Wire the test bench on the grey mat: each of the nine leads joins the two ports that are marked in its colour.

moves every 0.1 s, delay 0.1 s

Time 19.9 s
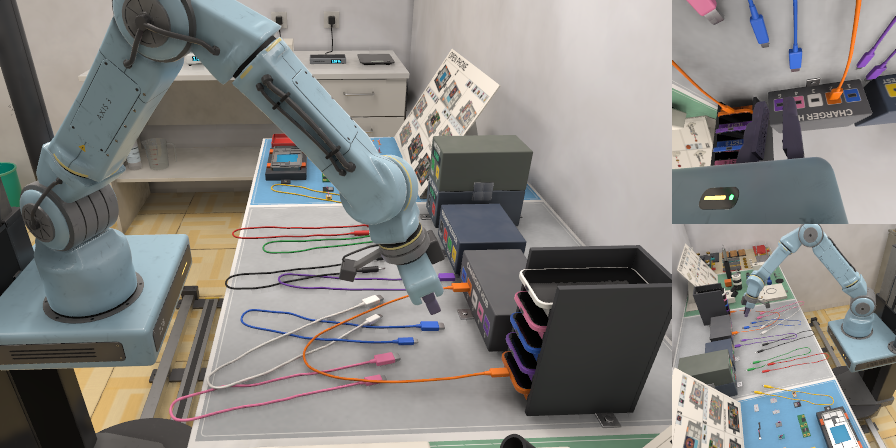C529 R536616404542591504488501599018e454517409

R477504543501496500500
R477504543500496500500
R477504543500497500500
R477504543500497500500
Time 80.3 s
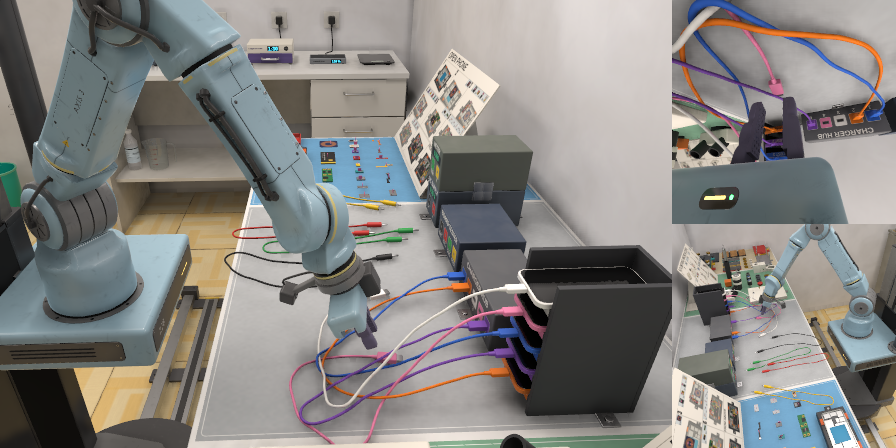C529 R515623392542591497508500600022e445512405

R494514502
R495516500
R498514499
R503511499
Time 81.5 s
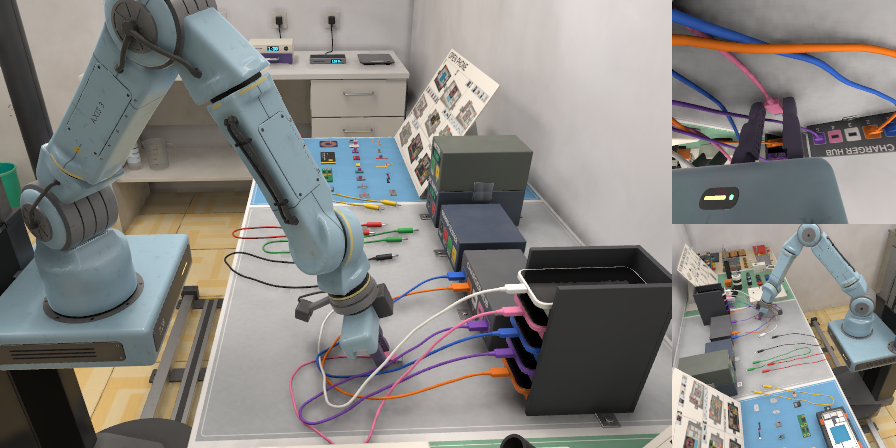C529 R520631392542591496511500599022e453518404

R501501500500500499478
hold
R501501500500500500500
hold
hold
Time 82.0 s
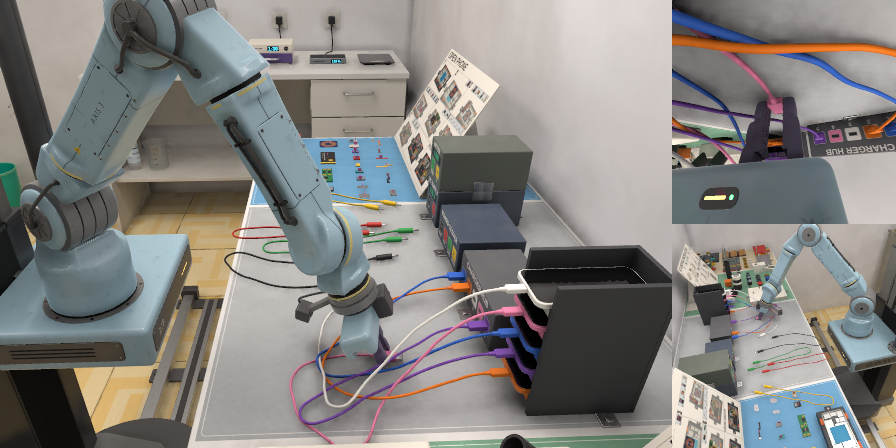C529 R520631391542590495511500599016e453518404

hold
hold
hold
R494497509
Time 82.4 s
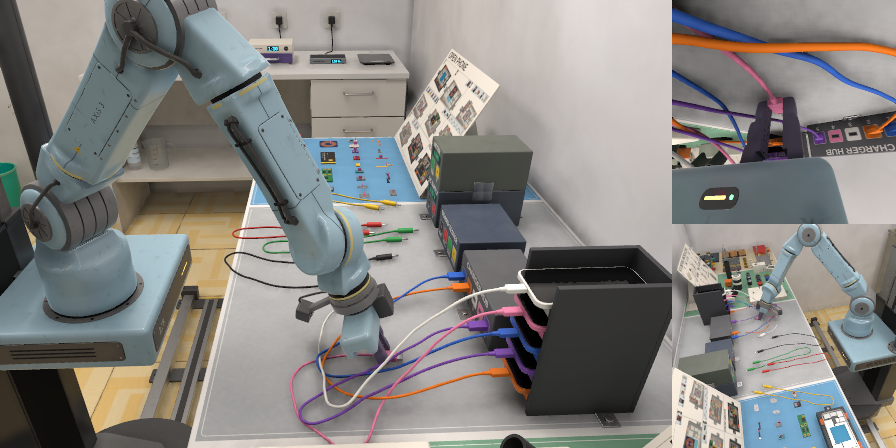C529 R520631391542590495511500599015e453518404

R491492518
R499479516500498500500
R513470511500495500500
R527472511500493500500
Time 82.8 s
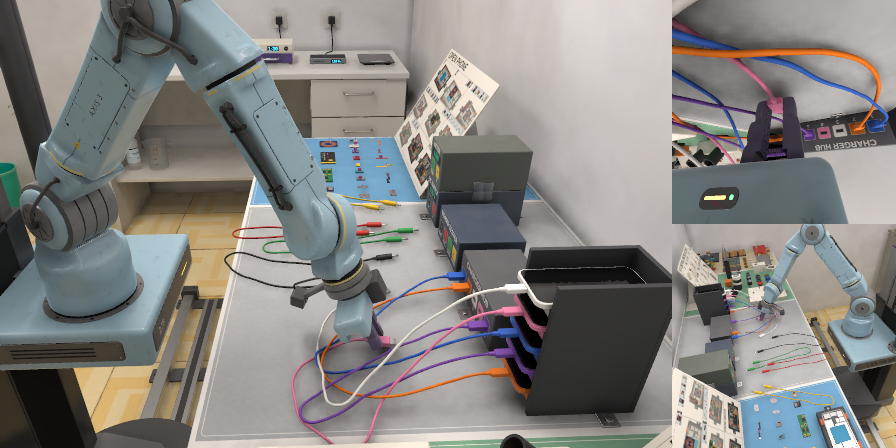C529 R519627397543590496510500599015e450515409

R537480515500493500500
R542487517500493500500
R541490517500493500500
R536492515500495500500
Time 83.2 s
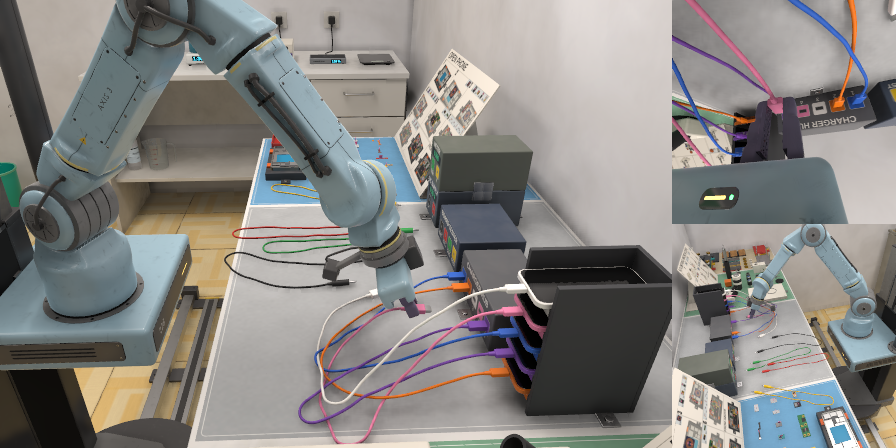C529 R533617403543590500500500600015e453515416

R530495511
R517497505
hold
R500500500
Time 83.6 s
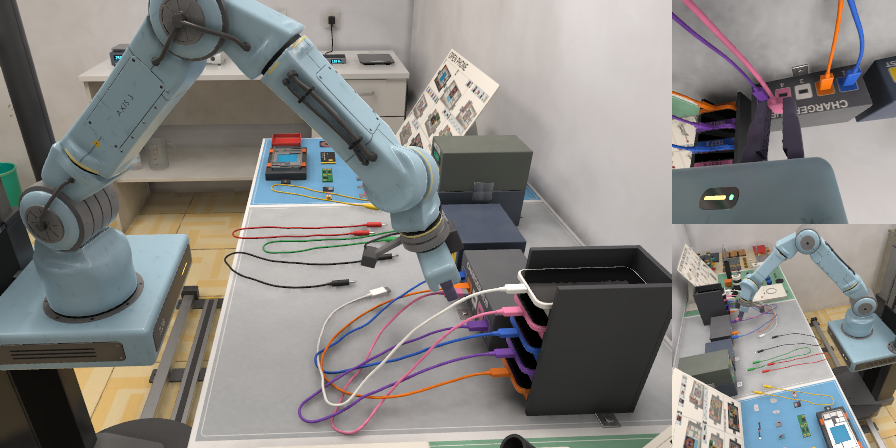C529 R546615408542591502495500600015e460520419

hold
hold
hold
R501506500
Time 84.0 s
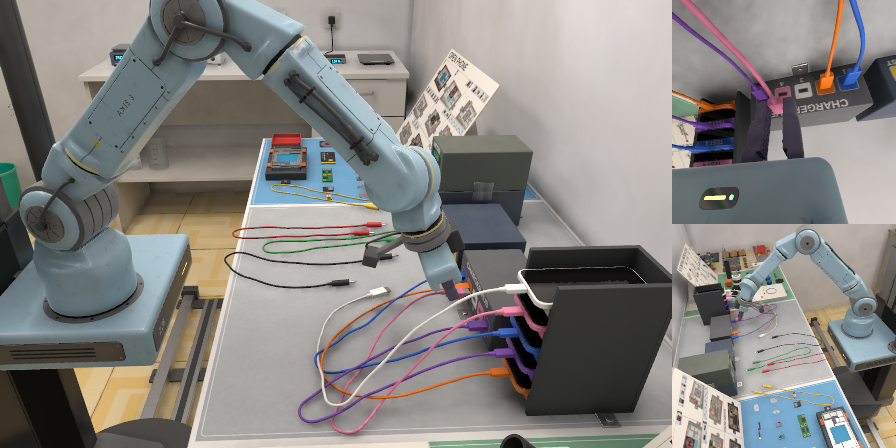C529 R546615408543590502495500600015e460520419

R503512500
R505516500
R504516500
R505515500
